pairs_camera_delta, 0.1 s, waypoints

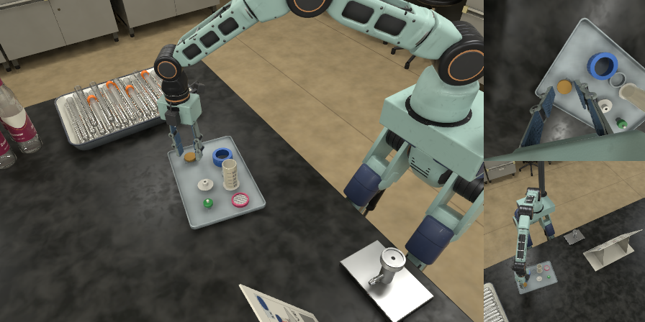R -152 -30 1088, 6 72 69, 93 21 -29, 50. Base. Camera 763, -5 -72 -69

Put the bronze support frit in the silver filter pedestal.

position x=+0 y=+4 z=+3 | base forward=+0 left=+0 turn_left=+0.0
